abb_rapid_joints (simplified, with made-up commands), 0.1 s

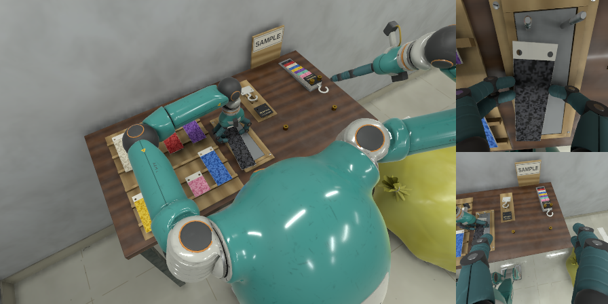R joints 126 142 -30 143 -51 100 -39, 219 -358 330, 67 -15 -73, -18 -98 4, 126, tips 0 -75 146, 12 74 147, -12 74 147. L joints 106 26 -72 93 -92 89 -10, 422 -80 13, -1 -3 -100, -16 -99 3, 49, tips 0 34 131, 12 -32 131, -12 -32 131. Torso joints 428. Base. Camera -96 240 811, 49 -28 -83, -53 -85 -3
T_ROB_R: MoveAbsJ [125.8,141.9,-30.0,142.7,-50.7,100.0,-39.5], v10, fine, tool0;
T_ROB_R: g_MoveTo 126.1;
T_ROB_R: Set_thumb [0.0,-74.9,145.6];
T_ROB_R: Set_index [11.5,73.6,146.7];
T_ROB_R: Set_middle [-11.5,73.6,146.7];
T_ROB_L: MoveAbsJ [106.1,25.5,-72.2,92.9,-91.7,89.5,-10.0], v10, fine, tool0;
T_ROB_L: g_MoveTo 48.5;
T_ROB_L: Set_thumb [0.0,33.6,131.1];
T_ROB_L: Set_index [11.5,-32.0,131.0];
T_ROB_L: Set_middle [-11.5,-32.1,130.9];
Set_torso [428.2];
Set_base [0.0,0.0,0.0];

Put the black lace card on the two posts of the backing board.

T_ROB_R: MoveAbsJ [125.8,141.9,-29.9,142.7,-50.6,100.0,-39.5], v10, fine, tool0;
T_ROB_L: MoveAbsJ [106.7,25.7,-71.8,92.9,-91.0,90.1,-9.9], v40, fine, tool0;
T_ROB_L: g_MoveTo 32.8;
T_ROB_L: Set_thumb [0.0,29.9,130.3];
T_ROB_L: Set_index [11.5,-29.9,130.7];
T_ROB_L: Set_middle [-11.5,-30.0,130.6];
